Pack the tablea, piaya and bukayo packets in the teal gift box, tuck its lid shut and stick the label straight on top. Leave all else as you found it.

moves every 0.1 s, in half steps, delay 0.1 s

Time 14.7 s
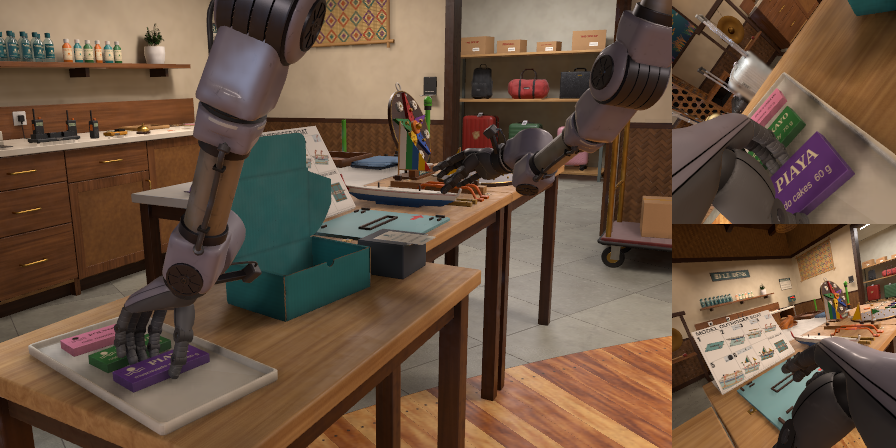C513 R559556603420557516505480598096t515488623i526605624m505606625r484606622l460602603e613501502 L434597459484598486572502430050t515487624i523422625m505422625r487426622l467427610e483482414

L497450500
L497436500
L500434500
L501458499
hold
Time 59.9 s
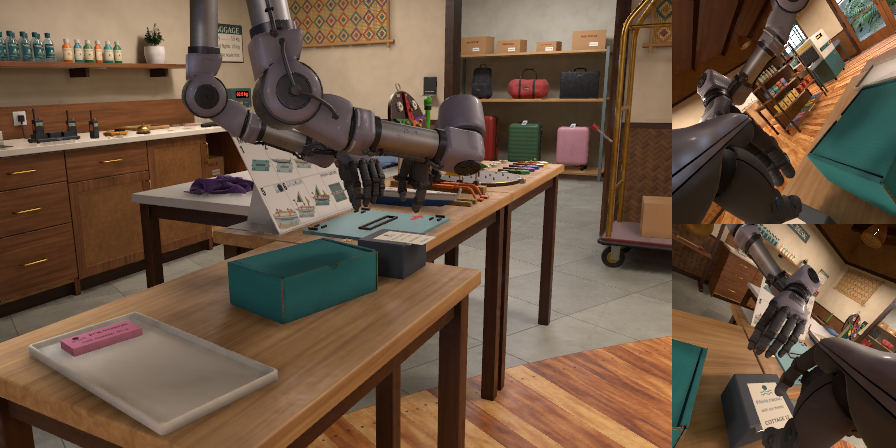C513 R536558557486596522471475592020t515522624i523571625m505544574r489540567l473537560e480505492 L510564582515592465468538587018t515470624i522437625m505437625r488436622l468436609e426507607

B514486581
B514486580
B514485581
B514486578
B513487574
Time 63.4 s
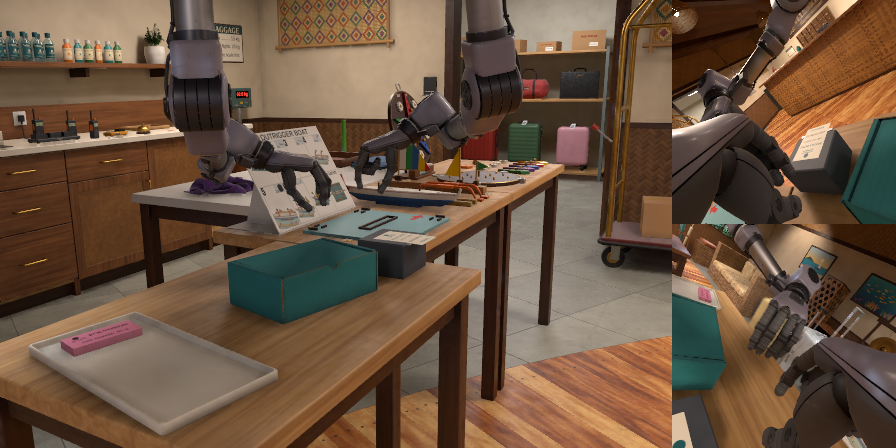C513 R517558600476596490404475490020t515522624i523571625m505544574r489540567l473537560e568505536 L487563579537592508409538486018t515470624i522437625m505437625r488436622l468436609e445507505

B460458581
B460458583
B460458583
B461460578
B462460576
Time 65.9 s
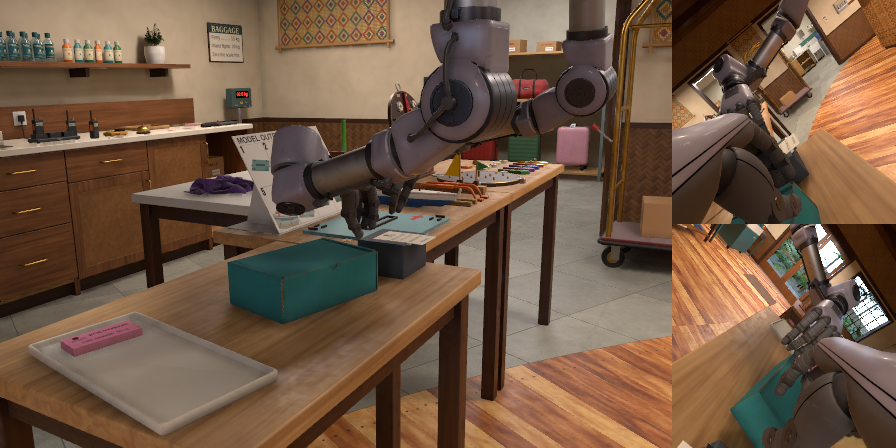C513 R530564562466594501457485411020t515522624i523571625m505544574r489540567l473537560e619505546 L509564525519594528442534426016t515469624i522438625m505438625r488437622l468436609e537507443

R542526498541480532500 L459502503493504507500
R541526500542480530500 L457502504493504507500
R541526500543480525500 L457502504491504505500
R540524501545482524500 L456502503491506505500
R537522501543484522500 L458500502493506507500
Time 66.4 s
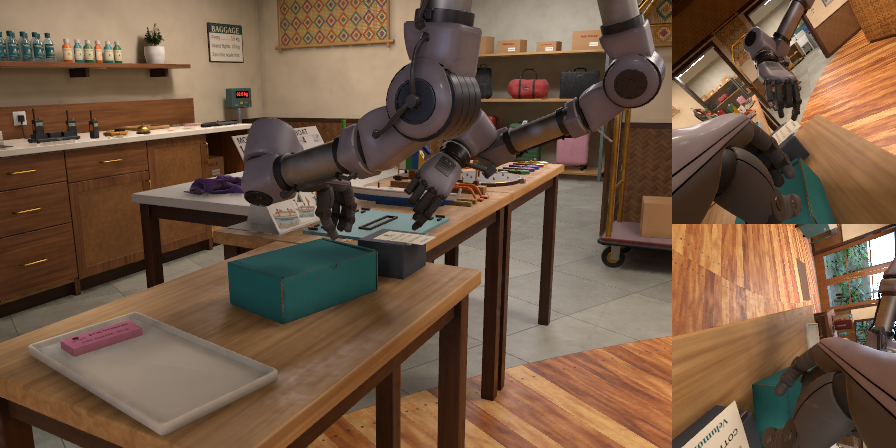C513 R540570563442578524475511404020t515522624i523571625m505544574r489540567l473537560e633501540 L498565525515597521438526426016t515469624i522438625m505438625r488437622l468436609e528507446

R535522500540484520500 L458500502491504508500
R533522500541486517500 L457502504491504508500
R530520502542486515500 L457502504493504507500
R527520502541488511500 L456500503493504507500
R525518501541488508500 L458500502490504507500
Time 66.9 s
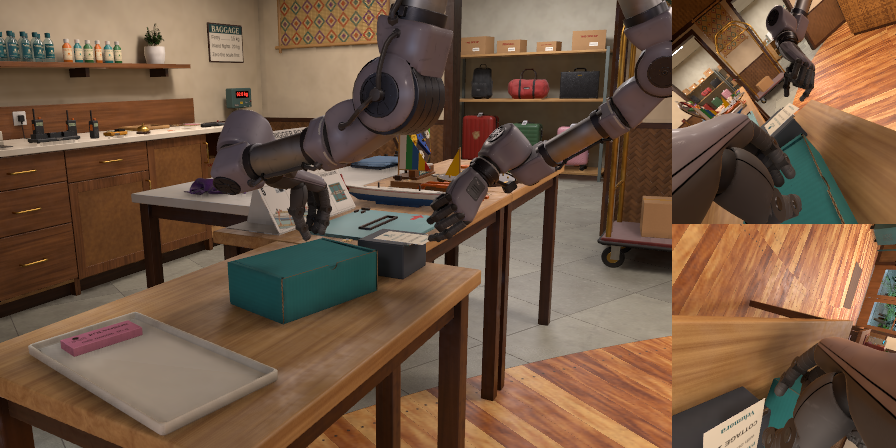C513 R548574564426553540483543411020t515522624i523571625m505544574r489540567l473537560e643497531 L486565526510599513433516427016t515469624i522438625m505438625r488437622l468436609e518505451

R524518502542490507500 L456500503490504507500
R521518502539490504500 L459500503493504507500
R517516503540490501500 L460500502493504507500
R513514505538492500500 L466500502493504507500
R510514505537492498500 L472500502494502505500
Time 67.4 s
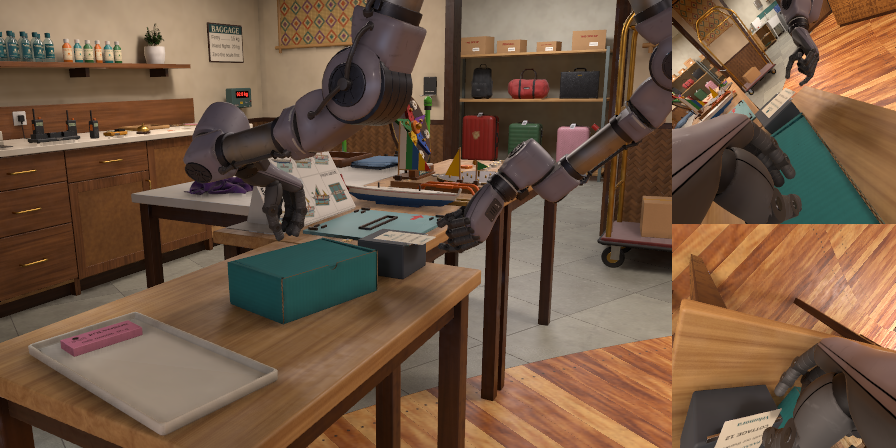C513 R553578565419533549489573432020t515522624i523571625m505544574r489540567l473537560e645495522 L475565526504600505430506429016t515469624i522438625m505438625r488437622l468436609e509502455

R507514504535492497500 L474500502496502504500
R501510504530494497500 L480500499496502504500
R498508504521496496500 L484500501
R497504503513498496500 L494500500499500501500
R499502501 L499500501
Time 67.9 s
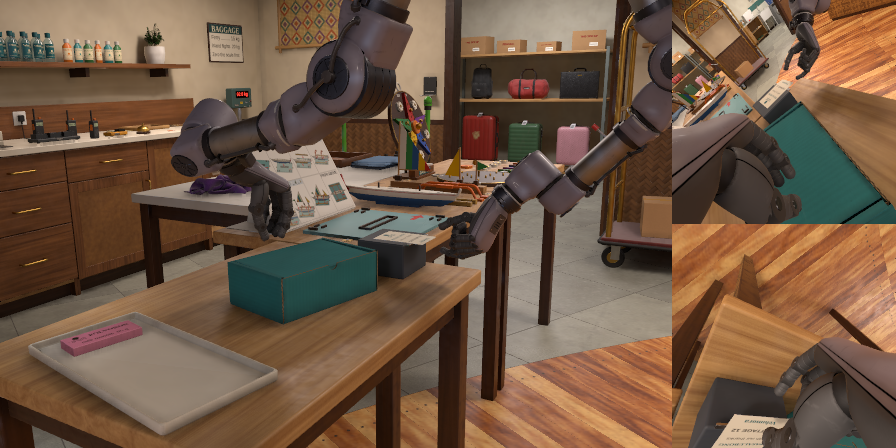C513 R554581567417521551494588453020t515522624i523571625m505544574r489540567l473537560e641495516 L469566526501600501429501430016t515469624i522438625m505438625r488437622l468436609e504500458

hold
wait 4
L501500501
hold
hold
hold
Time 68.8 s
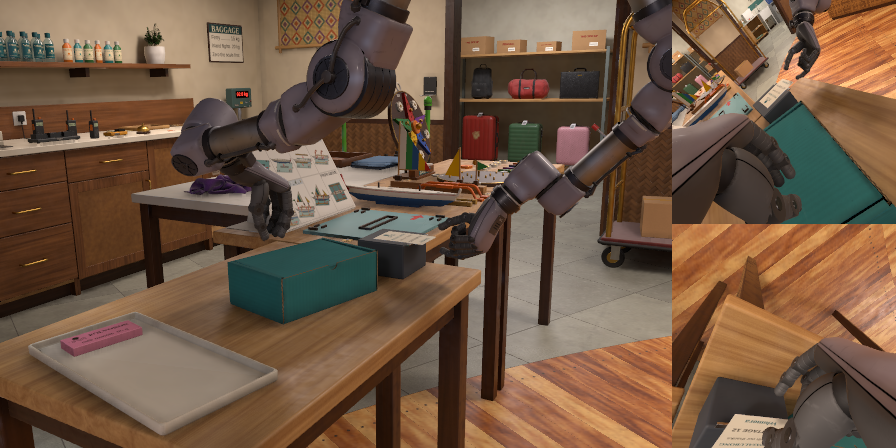C513 R554581567417521551494589454020t515522624i523571625m505544574r489540567l473537560e641496515 L469566526501600501429501430016t515469624i522438625m505438625r488437622l468436609e504500458

R487504510t500503500i500497500
R475508518t500505500i500496500
R468508522i500495500
R470508518t500504500i500495500
R476506515t500504500i500495500
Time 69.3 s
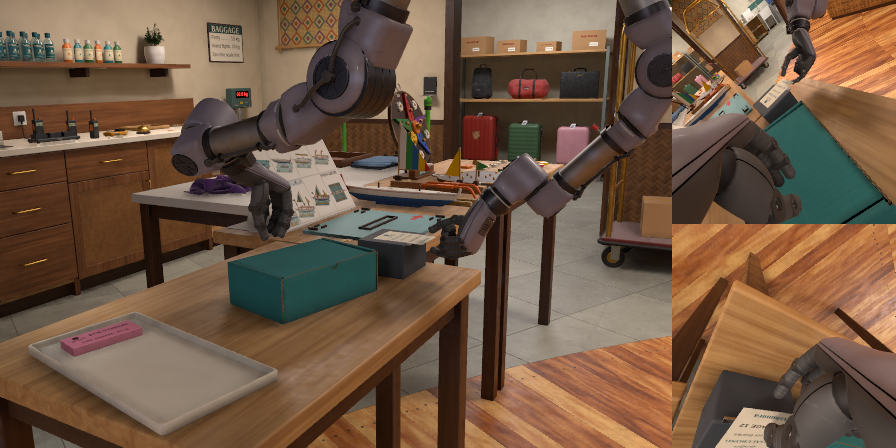C513 R548583571417521551494589454013t515527624i522566626m505544574r489540567l473537560e636499519 L469566526501600501429501430016t515469624i522438625m505438625r488437622l468436609e504500458

R483502511t500504500i500495500
R491500505t500504500i500495500
Rt500504500i500495500
Rt500504500i500495500
Rt500504500i500495500
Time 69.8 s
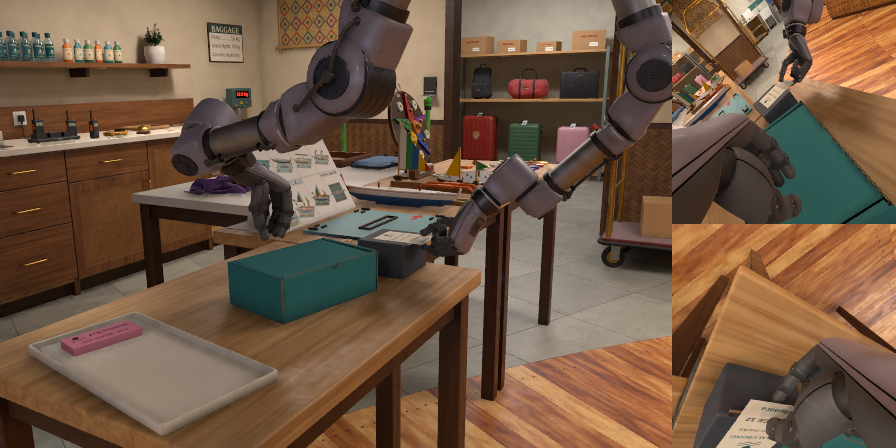C513 R545583572417521551494589454004t515532624i521559626m505544574r489540567l473537560e634500520 L469566526501600501429501430016t515469624i522438625m505438625r488437622l468436609e504500458

Rt500504500i500495500
Rt499504500i499495500
Rt499504500i499494500
Rt500504500
Rt500505500
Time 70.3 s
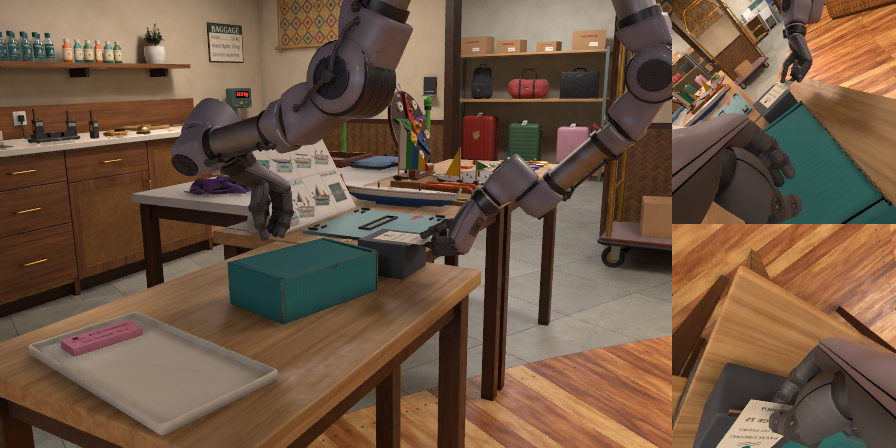C513 R546583572417521551494589454000t515538624i521551626m505544574r489540567l473537560e634500520 L469566526501600501429501430016t515469624i522438625m505438625r488437622l468436609e504500458

Rt500502500
R501492499t501504498i500495498m500500499r500500499l500500499
R503482497t501506497i499493497m500500497r500500497l500500497
R507472496t501504498i500494498
R511460495t501505499i500494498m500500497r500500497
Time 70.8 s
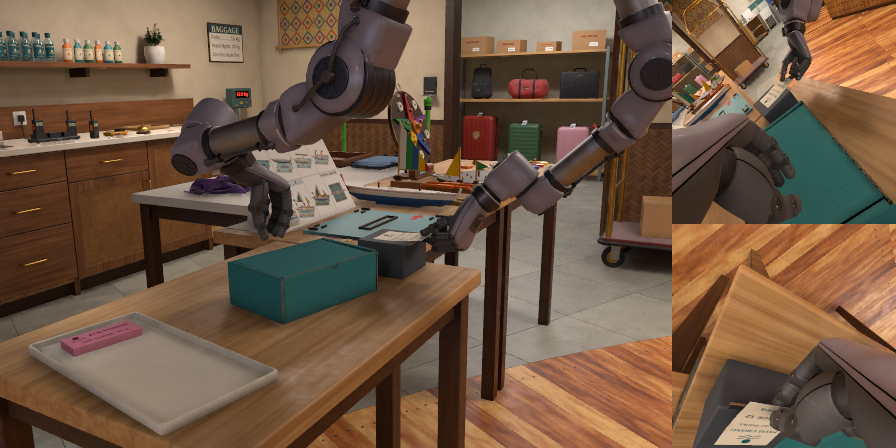C513 R546579572417521551494589454000t515539624i521550625m505544572r489540564l473537558e637498520 L469566526501600501429501430016t515469624i522438625m505438625r488437622l468436609e504500458

R511448495t501504499i500496498m500500497r500500497l500500498
R506444497501498501500m500500497r500500497l500500498
R503464497t501505498i500495498m500500497
Rt501504499i500495499m500500497r500501498l500501498
hold
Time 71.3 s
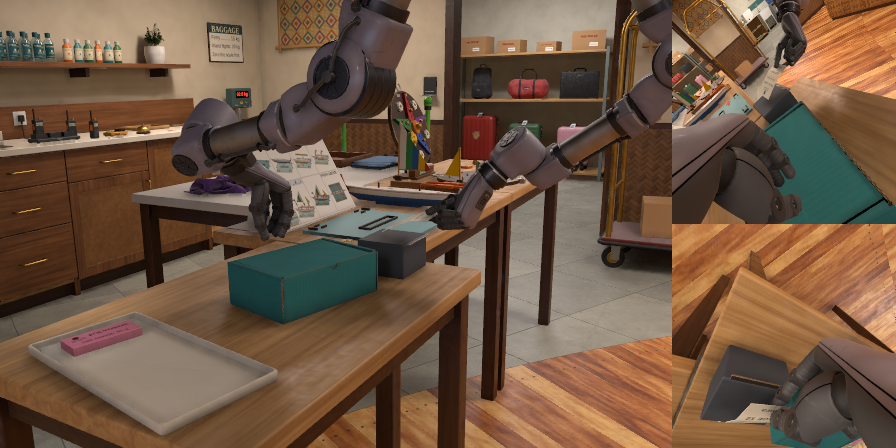C513 R548569571416521551495589454000t515540624i521550625m505544568r489540560l473537555e645494521 L469566526501600501429501430016t515469624i522438625m505438625r488437622l468436609e504500458

hold
R473494492500484500500l500501500
R442490483500468500500
R414486476501454499500t501506498i500495498
R401488467502442496500t501507498i499494498r500501499l500500499
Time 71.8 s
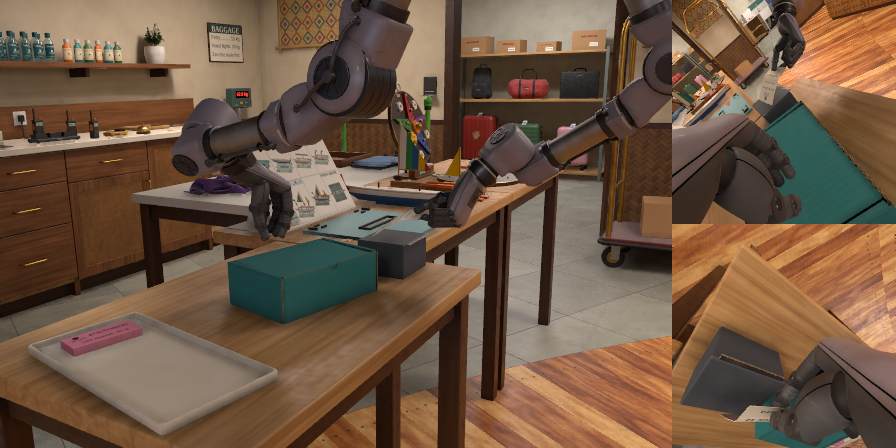C513 R537567566408521532505589455000t515539624i521549625m505544566r488541560l473539554e639498525 L469566526501600501429501430016t515469624i522438625m505438625r488437622l468436609e504500458

R393490466502438490500t501508497i499493497m500501499r500501498
R392492467502438487500t501509497i499491496m500501498l500501498
R395494467502438484500t502510497i499490496r500501498l500501498
R396494466500438483500t502511496i499489495m500500498r500501498
R395492464502438482500m500500498
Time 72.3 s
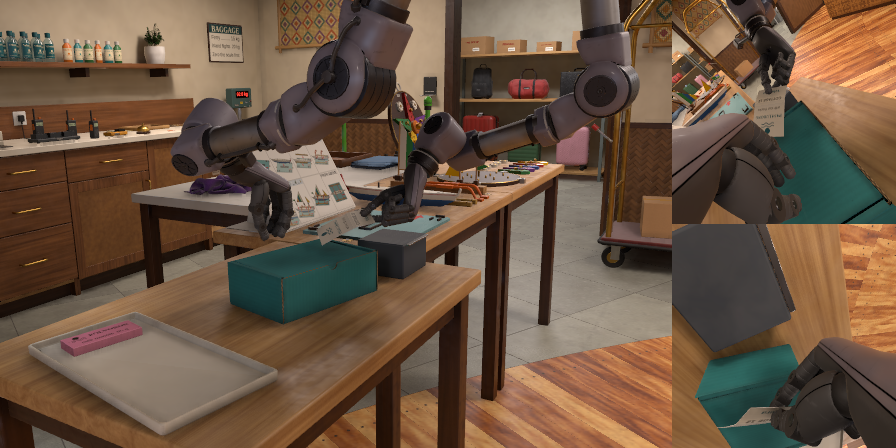C513 R511566556406530484534588467000t514540624i521549625m505545565r488542557l472540552e618506532 L469566526500600501429501430016t515469624i522438625m505438625r488437622l468436609e504500458

R399492466503440480500
R415492471505444479500l500501499
R431494477506450478500t503510497
R462508489505464482500
R489524500503480489500
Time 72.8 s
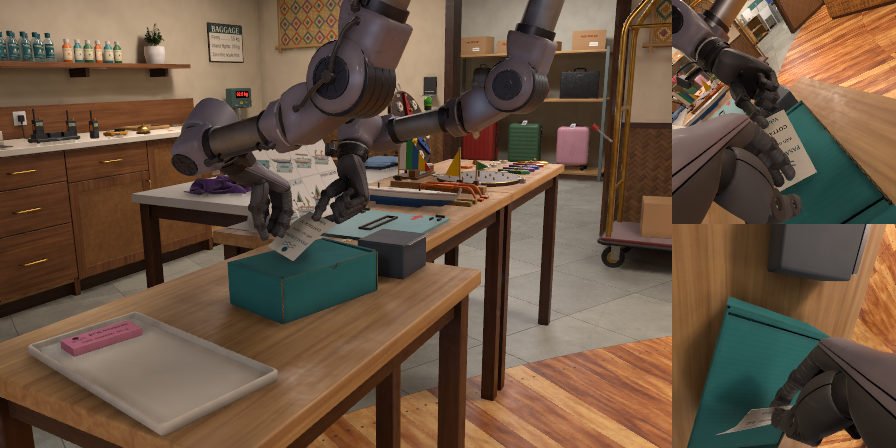C513 R489566546435548441561579497000t514541624i521549625m505545563r488543556l472541551e577503542 L469565526500600501429501430016t515469624i522438625m505438625r488437622l468436609e504500458

R505538506502492496500t502507498i499493497
R510544510501498499500t502504499i499496499m500500501r500500501l500499501
R510538510m500500502r500499502l500499502
R505528506m500500503
R503516500t502504499r500499502l500499502
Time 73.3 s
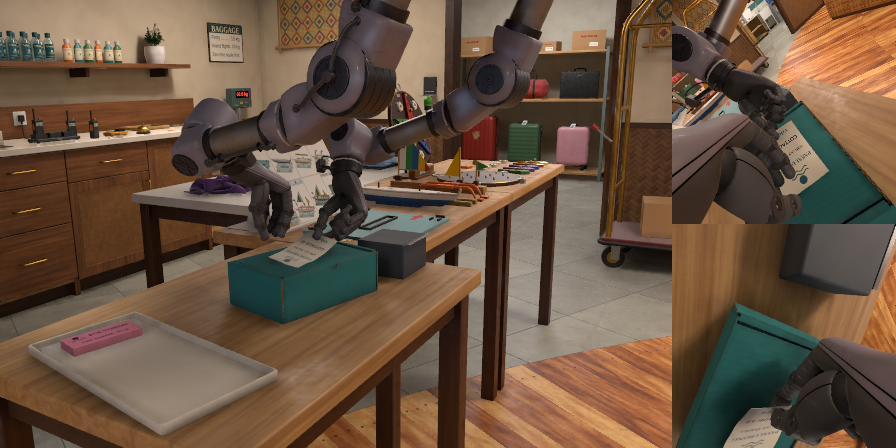C513 R490575548438550439563578500000t514540624i521550625m505545564r488542557l472540552e574502546 L469566526501600501429501430016t515469624i522438625m505438625r488437622l468436609e504500458

hold
Rm500499501
hold
L504502502
R503500497500504500500 L519514512
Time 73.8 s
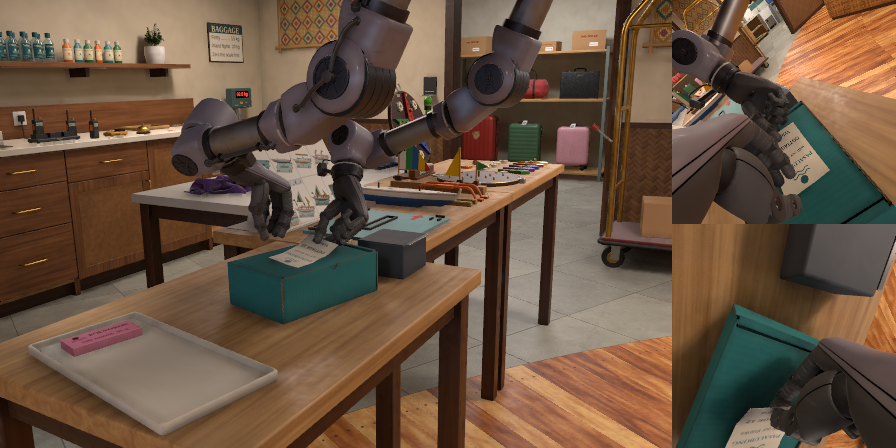C513 R491576548438550439563578500000t514540624i521550625m505544567r488542559l473539553e574502547 L469566526501600501429501430016t515469624i522438625m505438625r488437622l468436609e504500458

R506500495500508500500 L536530524
R510500493500510500500 L542540527
R507500493500510500500 L533538521
R503500494 L517522512
R500500497500502500500
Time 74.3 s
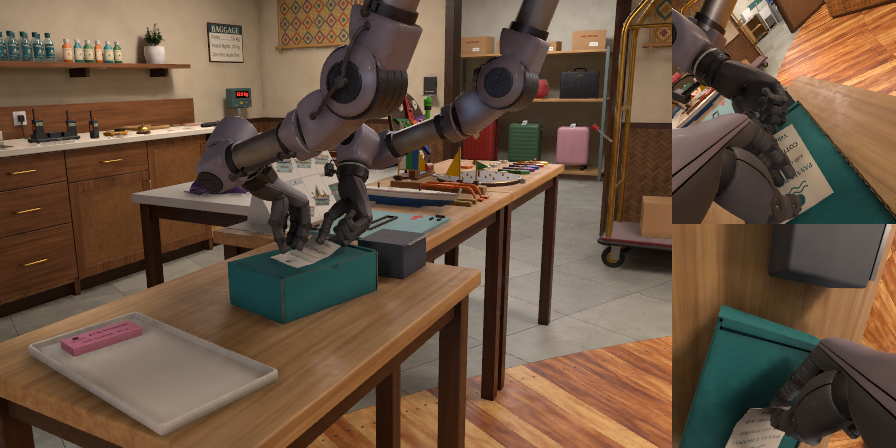C513 R492577546434550444563577495000t514540624i521550625m505544567r488542559l473539553e577503544 L477574532501600501429501430016t515469624i522438625m505438625r488437622l468436609e508501463

hold
hold
L500512500
L501522501
L503522503
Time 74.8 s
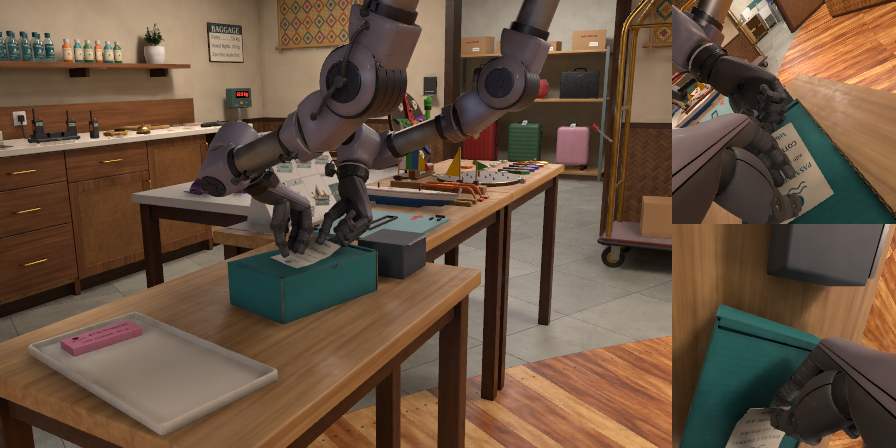C513 R492576546434550444563577495000t514540624i521550625m505544567r488542559l473539553e578503543 L478577532501600501429501430016t515469624i522438625m505438625r488437622l468436609e507501464

L501520501
hold
hold
Lm500499500
L503510497
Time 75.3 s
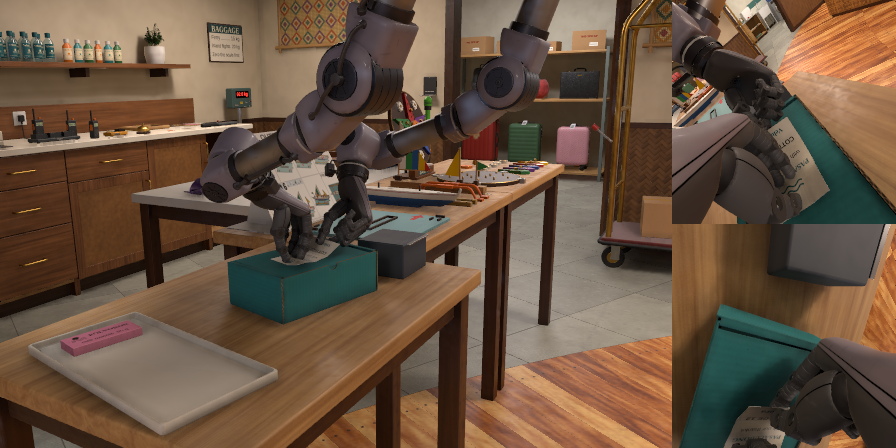C513 R492576546434550444563577495000t514540624i521550625m505544567r488542559l473539553e578503543 L477578533500600501429501430015t516468624i522438625m505438625r488437622l468436609e507500465

Rt502503499i500496499
R500498500t501501500i500499500 L503506497i500499500
R500496500t500499500i500501500 L503500497
R500496500 L503498497t498501500
R500496500t500499500i500501500 L500494497
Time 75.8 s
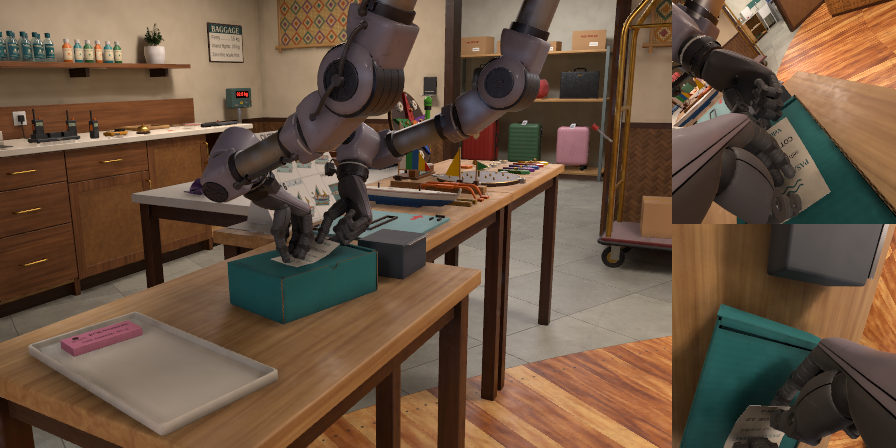C513 R492576546434550444563577495000t514539624i521550626m505544567r488542559l473539553e578503543 L478578532500600501429501430016t515469624i522437625m505437625r488437622l468436609e507500464

Rt500499500i500501500 L492490491t500501500
R500498500t500497500i500503500 L485488487t501500500
R500496497t500493500i501509500m500500502r500499502l500499502 L485496487
R499494499t500492500i501514499m500500505r500499504l500499504 L490506493
R497492497i501513499m500500506r500499505l500499504 L495516494
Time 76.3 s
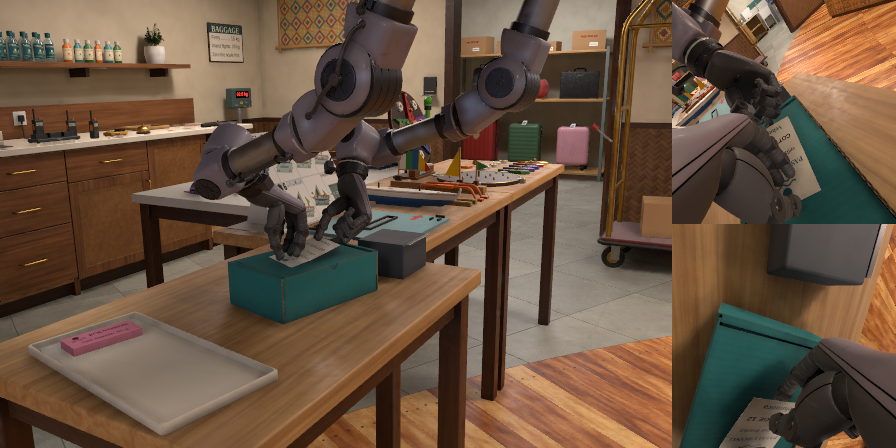C513 R492575546434550444563577495000t514534624i521556625m505544567r488541560l473538554e578503543 L475576530501600501429501430017t515469624i522437625m505437625r488437622l468436609e506500462

R496486496t501498500i501510499m500500505r500499505l500500504 L497520497
R493480493m500500503l500500502 L501514499
R492478491i500502500
R493480490i500500501m500500501r500500501l500500501 L503512497
R496482493i500499501
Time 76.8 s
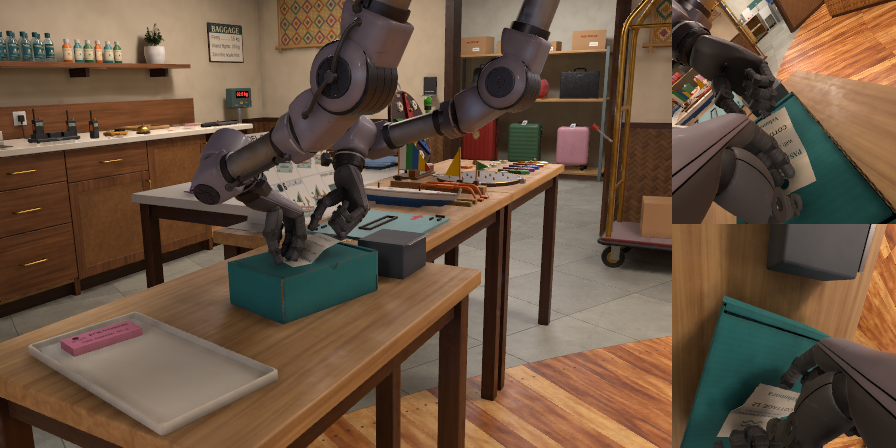C513 R490570544434550445563578495009t515531624i522567624m505543574r489540566l473538559e577503541 L474578529501600501429501430017t516469624i522437625m505438625r488437622l468436609e505500463

R501482499i500498501 Lt499499500i500501500m500500501
R507480504499500501500i500498501
R515480513496500504500i500496501 Lt498500500
R523480522491500508500i500494500 L504512499
R536484535487500515500i499494499 Lt498500501i500498501m500498501
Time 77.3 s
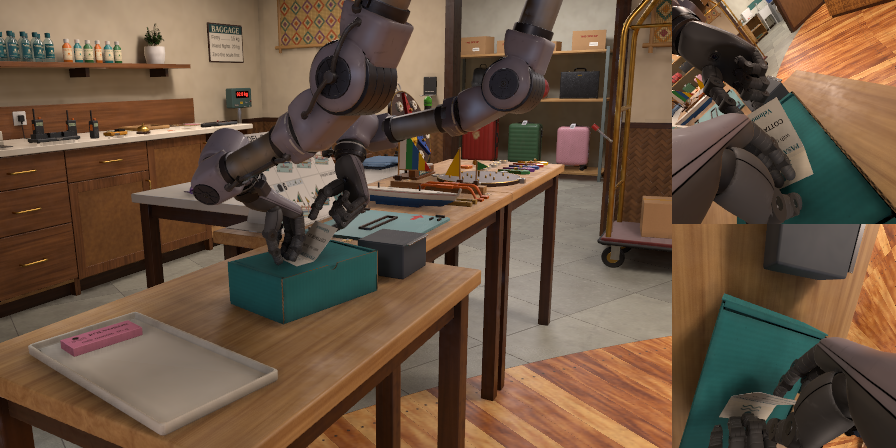C513 R491565545433548443561579493009t515531624i522566627m505543574r489540566l473538560e579504540 L474578529501600501429501430013t516468624i522441624m505439625r488437622l468436609e505500463

R547490544482500519500i499494499 Li500496502
R555498553483500516500i500497499 Lt498501501i500498500m500498501
R555502553484500515500
R534500534491500511500
Lt498502500
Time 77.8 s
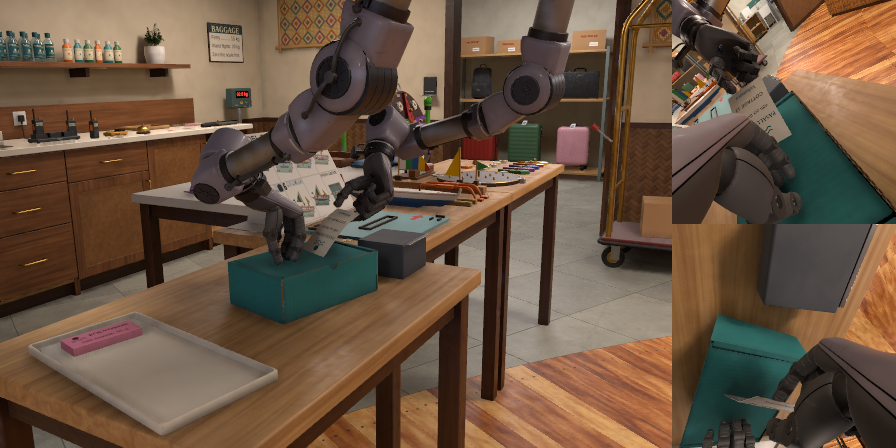C513 R504563558427528438549585481006t515531624i522559625m505543574r489540566l473538560e593505552 L474578529500600501429501430015t515468625i522437625m505438625r488437622l468436609e505500463

Ri500501500
Li500501500
Ri500502500 Lt497502500
Lm500498500
R503500500 Lm500498501
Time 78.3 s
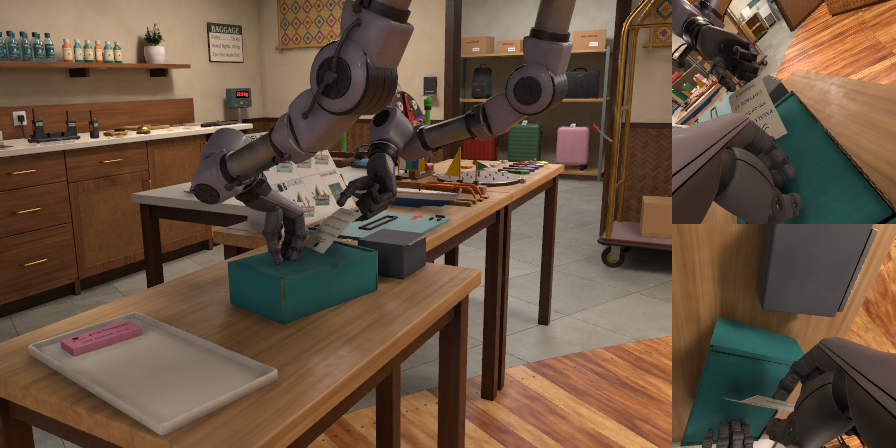C513 R504562558427528438549585481006t515531624i522561625m505543574r489540566l473538560e593505552 L474578529500600501429501430015t515468624i522438625m505438625r488437622l468436609e505500463

Ri500501501 Lt497502501m500497501
hold
hold
Lt497503501
hold
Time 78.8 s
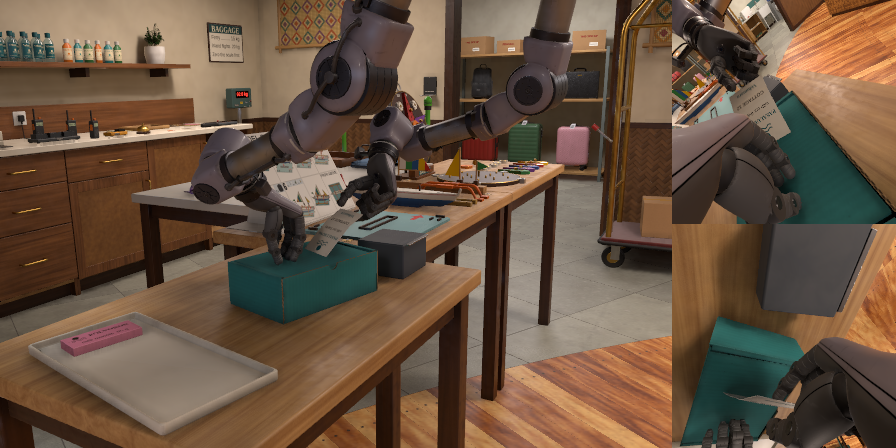C513 R504562558427528438549585481007t515531624i522562626m505543574r489540566l473538560e594505552 L474578529500600501429501430015t515468624i522438625m505437625r488437622l468436609e505500463

hold
R500498497t500502500i500498499 L504500499t497504501
R496496496502500496500t500505500 L503488497
R488494490503502492500 L493466496m500500501
R476494484506502489500t500505500i500501500 L482450492t502499499m500502499
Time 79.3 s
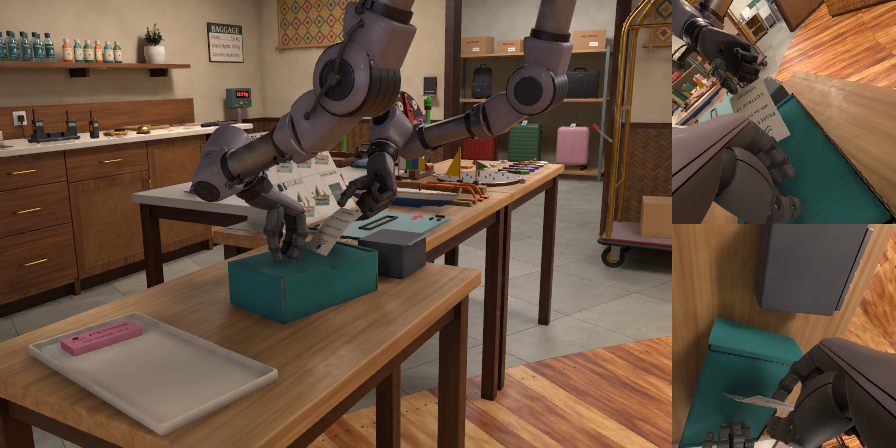C513 R503562557427530438550584482003t515534624i522560625m505543574r489540566l473538560e593505551 L475576529500600501429501430019t512471625i522438625m505436626r488437622l468436609e506500462

R465498472508502485500t500504500 L479456489t502498499m500502499
R454502463510502482500t500504500 L480472491t502498499
R450510462512502481500t500504500 L487486495
R454514466511502479500t500504500
R470522476509502483500t500501500 L500500500
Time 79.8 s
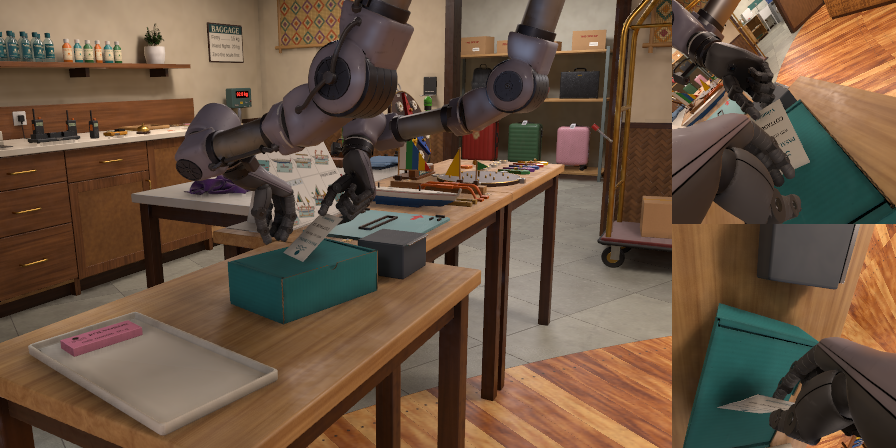C513 R493564549432546443563577487000t515540624i522562625m505543574r489540566l473538560e582504545 L470568527500600501429501430016t514469624i522438625m505437625r488437622l468436609e504500459

R483532488509502486500t500503498i499495498m500500499r500500499l500500499
R499542499507502487500t501507497i499491497m500500497r500500497l500500497
R505544506506500492500t501509496i499490497
R507536507504500496500m500500497r500500497
R504524504t501504499i500497499m500500497r500500497l500500498
